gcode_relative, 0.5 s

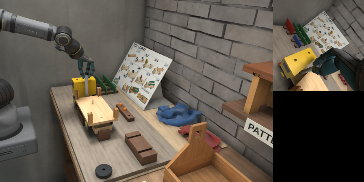R 422 47 203, -3 0 -100, 97 23 -3, 6, tips 12 28 105, 20 44 106, 5 50 105. Camera 147 -914 576, 45 79 -41, 88 -47 6

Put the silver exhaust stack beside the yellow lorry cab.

G91 G1 X0.7 Y0.1 Z-11.5 A0.0 B0.0 C0.0 S0.0
